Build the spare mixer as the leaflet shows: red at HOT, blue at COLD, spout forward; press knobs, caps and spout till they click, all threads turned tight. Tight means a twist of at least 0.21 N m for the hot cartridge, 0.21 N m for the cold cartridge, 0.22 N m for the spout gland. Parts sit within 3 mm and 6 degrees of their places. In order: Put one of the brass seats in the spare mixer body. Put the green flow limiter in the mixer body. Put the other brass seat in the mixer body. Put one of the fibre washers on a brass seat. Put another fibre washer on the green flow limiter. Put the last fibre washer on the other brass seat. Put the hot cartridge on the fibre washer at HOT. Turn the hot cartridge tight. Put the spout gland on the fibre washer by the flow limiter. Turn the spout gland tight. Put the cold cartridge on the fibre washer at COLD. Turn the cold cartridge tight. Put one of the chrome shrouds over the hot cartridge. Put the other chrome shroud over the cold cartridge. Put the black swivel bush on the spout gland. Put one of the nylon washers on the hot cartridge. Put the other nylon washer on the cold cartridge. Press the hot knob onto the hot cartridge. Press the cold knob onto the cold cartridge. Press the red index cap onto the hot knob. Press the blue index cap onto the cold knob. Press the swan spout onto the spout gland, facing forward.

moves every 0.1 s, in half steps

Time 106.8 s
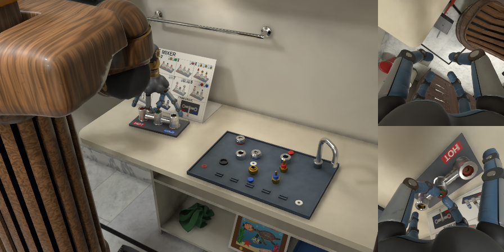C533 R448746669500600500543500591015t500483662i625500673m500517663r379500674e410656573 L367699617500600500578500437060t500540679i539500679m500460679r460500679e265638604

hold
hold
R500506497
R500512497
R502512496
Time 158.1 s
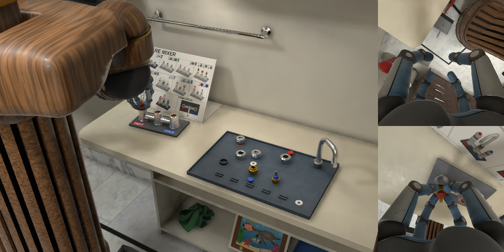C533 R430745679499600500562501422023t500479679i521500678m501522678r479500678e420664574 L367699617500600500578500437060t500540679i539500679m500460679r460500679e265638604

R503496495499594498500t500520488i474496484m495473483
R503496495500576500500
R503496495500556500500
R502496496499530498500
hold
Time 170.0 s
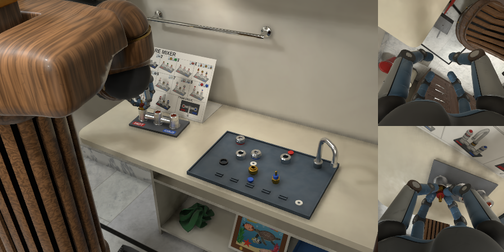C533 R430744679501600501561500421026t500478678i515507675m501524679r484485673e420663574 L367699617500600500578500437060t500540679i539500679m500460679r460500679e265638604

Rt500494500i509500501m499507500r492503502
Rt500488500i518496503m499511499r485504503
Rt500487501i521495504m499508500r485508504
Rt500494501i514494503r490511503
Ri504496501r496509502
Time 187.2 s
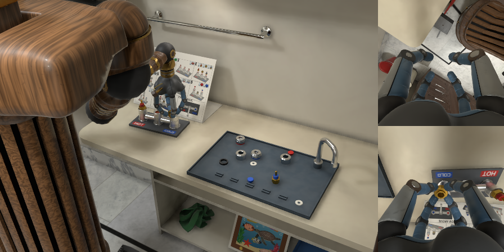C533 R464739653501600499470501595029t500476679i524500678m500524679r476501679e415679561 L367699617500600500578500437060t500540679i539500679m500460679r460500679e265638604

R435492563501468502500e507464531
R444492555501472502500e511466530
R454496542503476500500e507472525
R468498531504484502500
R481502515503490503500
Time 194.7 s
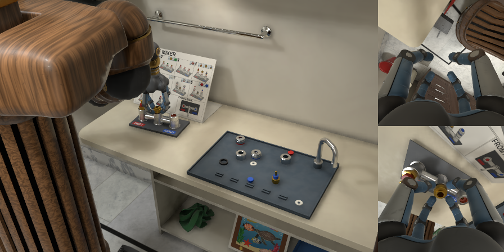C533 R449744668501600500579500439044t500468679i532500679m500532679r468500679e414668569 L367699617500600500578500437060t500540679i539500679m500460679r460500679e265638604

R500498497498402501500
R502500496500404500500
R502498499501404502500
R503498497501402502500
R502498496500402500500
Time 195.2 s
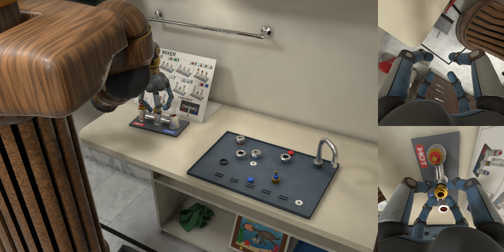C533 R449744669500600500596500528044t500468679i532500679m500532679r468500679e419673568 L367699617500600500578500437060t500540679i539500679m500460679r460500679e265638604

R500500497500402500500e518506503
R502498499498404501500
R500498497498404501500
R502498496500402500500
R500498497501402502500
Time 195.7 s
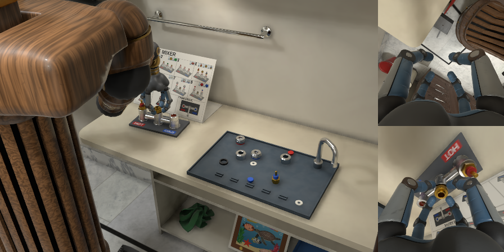C533 R449744669501600500535500594044t500468679i532500679m500532679r468500679e424677566 L367699617500600500578500437060t500540679i539500679m500460679r460500679e265638604

R502498496501400502500e521508504
R502500496500400500500
R502498499500402500500
R502498499500406500500
R500498497500404500500
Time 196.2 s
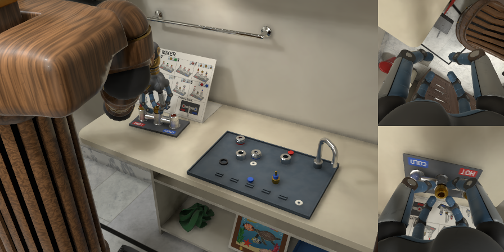C533 R449744669501600500445500583044t500468679i532500679m500532679r468500679e430681565 L367699617500600500578500437060t500540679i539500679m500460679r460500679e265638603

R500498497500400500500
R502498496498398501500
R502498496498398501500
R502498499501398502500
R500498497501398502500
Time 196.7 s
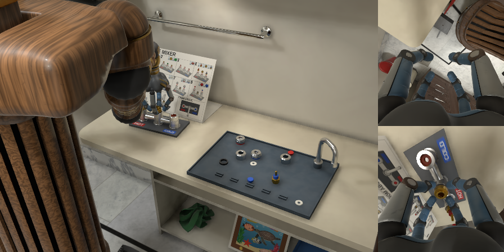C533 R449744669501600500400501501044t500468679i532500679m500532679r468500679e437684565 L367699617500600500578500437060t500540679i539500679m500460679r460500679e265638603

R502498496501398502500e521502504
R502498496500398500500
R500498497500408500500
R502498499500428500500
R500498497501452502500
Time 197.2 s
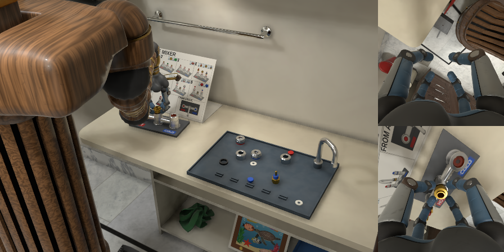C533 R449744669501600500435500424044t500468679i532500679m500532679r468500679e443685565 L367699617500600500578500437060t500540679i539500679m500460679r460500679e265638603

R502498496501478502500
hold
hold
hold
Rt500506500i495500500m500494500r505500500
hold
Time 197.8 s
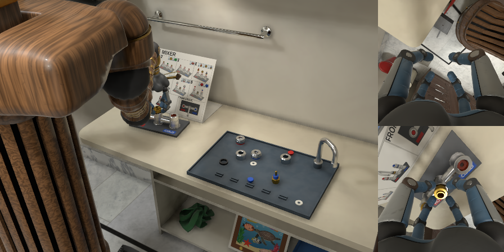C533 R449744668500600500443500418042t500470679i531500679m500531679r469500679e443686564 L367699617500600500578500437060t500540679i539500679m500460679r460500679e265638603

Rt500506500i495500500m500494500r505500500
R500498497t500506500i495500500m500494500r505500500
Rt500501500i495500500m500494500r505500500
Rt500500499i495500500m500499499r500500499
Rt500506498i496500498m500493497r505500498
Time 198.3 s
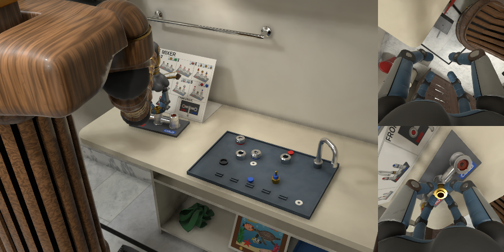C533 R449744668500600500443500418032t500474680i525500680m500526680r473500679e443686564 L367699617500600500578500437060t500540679i539500679m500460679r460500679e265638603

Rt500514494i485500492m500482491r516500492
Rt500518491i480500488m500476487r523500488
hold
R500498497500512500500r521500489
R500498497500536500500t500516492
R500498497500564500500e481488508
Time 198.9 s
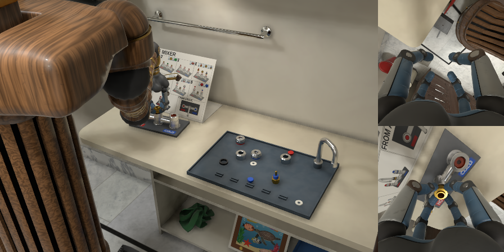C533 R449744669500600500428500430029t500477679i523500678m500525679r475500679e443685564 L367699617500600500578500437060t500540679i539500679m500460679r460500679e265638603

R500498497500584500500t500517491i479500488m499476486r522499488
R500498497500596500500t500520489i475500485m499471483r526499485
R500496497500600500500t500522487i472500483m499469481r528499483
R502496499500600500500t500521488
R502496499500600500500e476484509
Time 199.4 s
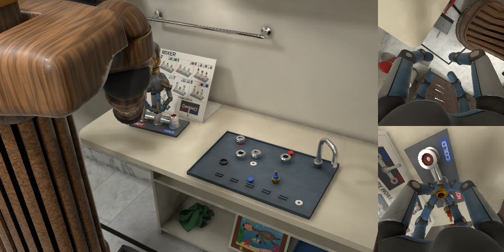C533 R449744668500600500401500515028t500477679i523500678m501525679r475500678e437684565 L367699617500600500578500437060t500540679i539500679m500460679r460500679e265638603

R502496499500600500500m498469482r528499484
R502496499500598500500
R502496499502598499500
R502496499502600499500e478482508
R502496499500600500500
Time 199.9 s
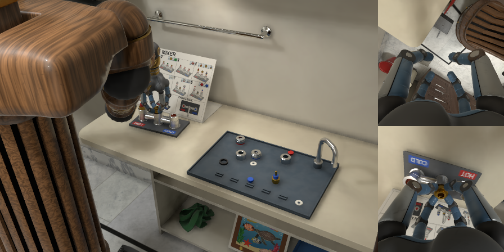C533 R448744668500600500455500589028t500477679i523500678m501525679r476500678e430681565 L367699617500600500578500437060t500540679i539500679m500460679r460500679e265638604

R502496499500600500500
R503496497500600500500
R503496497500600500500e480478511
R503496497500600500500
R503496497502600499500
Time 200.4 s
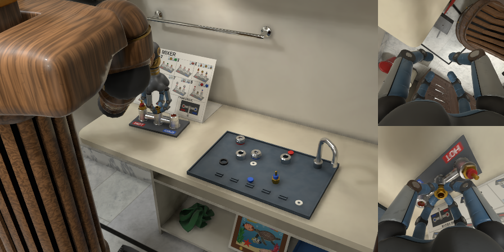C533 R448744669499600500547500588028t500477679i524500678m501524679r476500678e425677566 L367699617500600500578500437060t500540679i539500679m500460679r460500679e265638604

R503496497500598497500
R503496497500598500500
R503496497500600500500e484476513
R503496497500600500500i472501483m497469482r527498484
R503496497500600500500
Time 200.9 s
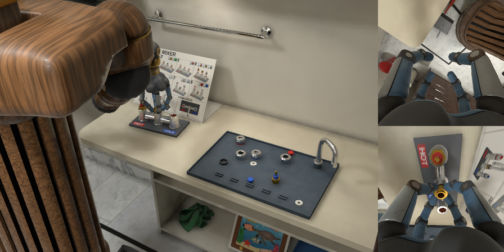C533 R448744669499600500599501514028t500476679i523500678m500524679r475500678e420673568 L367699617500600500578500437060t500540679i539500679m500460679r460500679e265638604

R502496496502600499500
R503496495500600497500
R502496496500600500500e489474512
R502498496500600500500
R502496496500598500500
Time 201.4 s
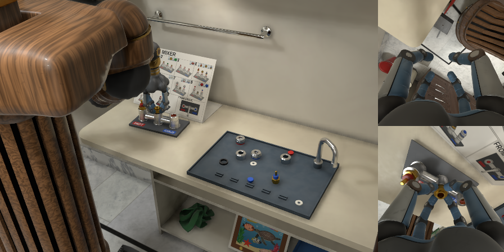C533 R448744669500600500568500427028t500476679i523500678m500524679r475499678e416668569 L367699617500600500578500437060t500540679i539500679m500460679r460500679e265638604

R502496496500598500500
R502496496500594500500e486468514
R502496496500578500500e484462515
R500496497499556498500
R500496497499528498500
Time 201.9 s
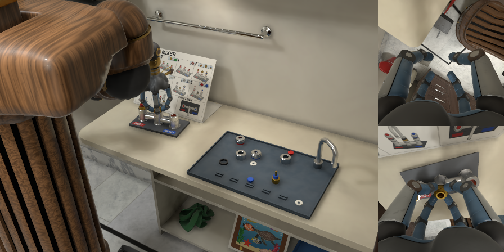C533 R449744669500600500504500400028t500476679i523500678m500524679r475499678e412662571 L367699617500600500578500437060t500540679i539500679m500460679r460500679e265638604

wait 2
Rt500515492i481500489m499478488r520499489
Rt500505498i494500497m500493497r506500497
Rt500499500i501500500m500501500r499500500
Rt500499500i501500500m500501500r499500500
Rt500498500i501500500m500501500r499500500
Rt500498499i502500499m500502499r498500499
Rt500494499i506500499m500506499r494500499
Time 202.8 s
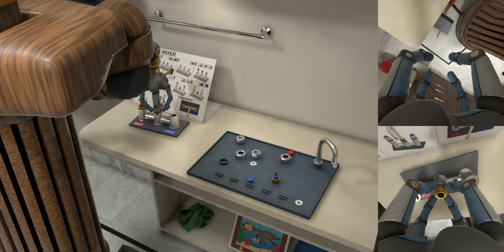C533 R449744669500600500504500400034t500473679i526500679m500527680r472499679e412662571 L367699617500600500578500437060t500540679i539500679m500460679r460500679e265638604

Ri507500500m500506499
Ri505500501r497501501
Rm500501500
R502498496500496500500
R502498496500472500500
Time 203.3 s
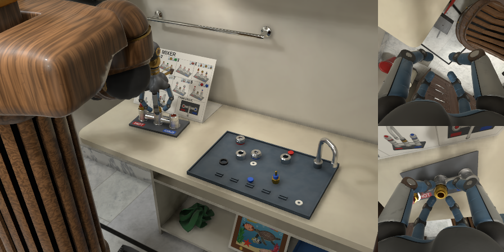C533 R449744669500600500505500400045t500468679i532500679m500532679r467500679e412662571 L367699617500600500578500437060t500540679i539500679m500460679r460500679e265638604

R500498497500446500500
R500500497500424500500
R502500496501410502500e512510498
R502498496501404502500
R500496497500402500500
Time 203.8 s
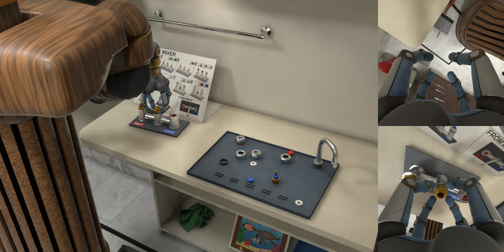C533 R448744669500600500570500429045t500468679i532500679m500532679r468500679e413665570 L367699617500600500578500437060t500540679i539500679m500460679r460500679e265638604

R502500496500402500500
R502500496500404500500
R502498499501404502500e516510500
R500498497501404502500
R500498497500404500500
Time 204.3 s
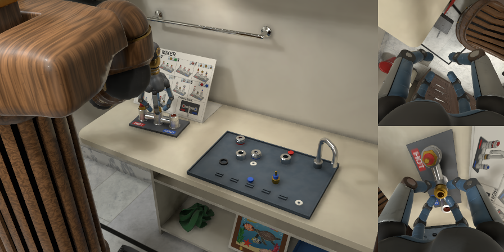C533 R448744669500600500599500513045t500468679i532500679m500532679r468500679e417670568 L367699617500600500578500437060t500540679i539500679m500460679r460500679e265638604

R502500496500404500500
R503498497500404500500e521508504
R502498499500402500500
R500498497500402500500
R502498496498400501500
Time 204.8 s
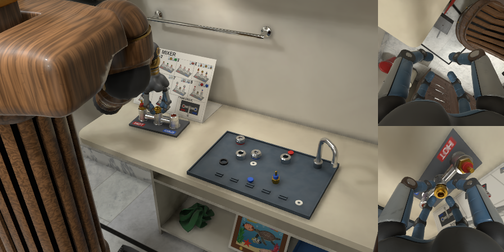C533 R449744669501600500548499588045t500468679i532500679m500532679r468500679e421675567 L367699617500600500578500437060t500540679i539500679m500460679r460500679e265638604

R502498496498398501500e521506504
R500500497501398502500
R500498497501400502500
R502498496500400500500
R502498499500398500500e522504505
